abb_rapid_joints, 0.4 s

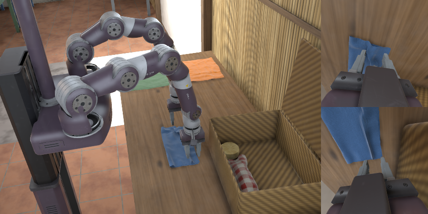R joints -22 82 -5 87 1 15 -69, 458 -27 55, 1 1 -100, 100 1 1, 36. L joints 5 63 31 74 0 13 85, 450 226 54, -1 0 -100, 100 0 -1, 50. Torso joints 885. Base. Camera 204 -1091 1011, 10 83 -54, 98 -17 -8
T_ROB_R: MoveAbsJ [-22.0,82.2,-5.1,87.4,0.9,14.9,-69.2], vmax, fine, tool0;
T_ROB_R: g_MoveTo 36.4;
T_ROB_L: MoveAbsJ [5.3,63.1,30.6,73.6,0.2,13.1,84.6], vmax, fine, tool0;
T_ROB_L: g_MoveTo 50.5;
Set_torso [884.6];
Set_base [0.0,0.0,0.0];

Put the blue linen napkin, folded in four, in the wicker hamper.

T_ROB_R: MoveAbsJ [-23.2,82.2,-5.2,86.9,0.6,16.0,-64.3], vmax, fine, tool0;
T_ROB_R: g_MoveTo 45.8;
T_ROB_L: MoveAbsJ [7.0,59.2,31.0,76.5,0.3,13.7,82.8], vmax, fine, tool0;
T_ROB_L: g_MoveTo 53.5;
Set_base [0.1,0.0,0.0];
